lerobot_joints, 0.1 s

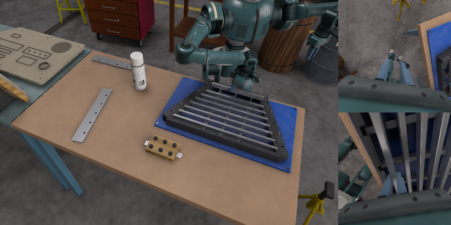R joints 88 40 -92 118 -89 99 23, 358 -160 78, -11 -17 -98, 83 -56 0, 11. L joints 123 65 -101 129 112 -96 86, 325 246 209, 0 0 -100, 38 -92 -1, 28. Torso joints 469. Base. Camera 1193 -654 936, -65 12 -75, 18 98 0
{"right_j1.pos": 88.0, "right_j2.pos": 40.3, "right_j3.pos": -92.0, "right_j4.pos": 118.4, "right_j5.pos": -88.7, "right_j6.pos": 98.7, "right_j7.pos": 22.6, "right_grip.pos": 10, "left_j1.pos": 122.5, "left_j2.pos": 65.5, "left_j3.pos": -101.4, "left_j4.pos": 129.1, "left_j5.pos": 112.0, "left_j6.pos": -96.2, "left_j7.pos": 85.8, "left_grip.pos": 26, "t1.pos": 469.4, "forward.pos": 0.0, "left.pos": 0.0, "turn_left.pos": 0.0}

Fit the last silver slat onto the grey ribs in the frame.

{"right_j1.pos": 87.3, "right_j2.pos": 40.5, "right_j3.pos": -92.4, "right_j4.pos": 118.2, "right_j5.pos": -89.4, "right_j6.pos": 98.2, "right_j7.pos": 22.5, "right_grip.pos": 0, "left_j1.pos": 122.5, "left_j2.pos": 65.5, "left_j3.pos": -101.4, "left_j4.pos": 129.0, "left_j5.pos": 111.9, "left_j6.pos": -96.2, "left_j7.pos": 85.7, "left_grip.pos": 26, "t1.pos": 469.4, "forward.pos": 0.1, "left.pos": -0.1, "turn_left.pos": 0.0}
